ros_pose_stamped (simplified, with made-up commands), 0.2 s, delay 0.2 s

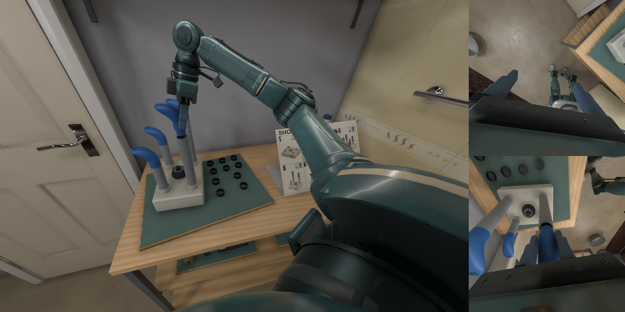R 530 -227 359, 9 26 -96, -94 34 0, 34. L 436 323 496, 0 0 -100, 0 -100 0, 110. Base. Head -41 36. Camera 96 -58 549, 61 -53 -58, -66 -75 0
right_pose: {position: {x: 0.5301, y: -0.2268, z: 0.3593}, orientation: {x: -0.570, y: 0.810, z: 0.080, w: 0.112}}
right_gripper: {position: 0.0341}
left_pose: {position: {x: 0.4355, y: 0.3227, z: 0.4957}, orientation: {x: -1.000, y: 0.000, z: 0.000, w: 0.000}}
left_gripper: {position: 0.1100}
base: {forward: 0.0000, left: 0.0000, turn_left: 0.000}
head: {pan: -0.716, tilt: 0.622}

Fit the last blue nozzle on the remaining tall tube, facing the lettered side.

right_pose: {position: {x: 0.5305, y: -0.2271, z: 0.3546}, orientation: {x: -0.566, y: 0.811, z: 0.077, w: 0.122}}
right_gripper: {position: 0.0281}
left_pose: {position: {x: 0.4354, y: 0.3232, z: 0.4957}, orientation: {x: -1.000, y: 0.000, z: 0.000, w: 0.000}}
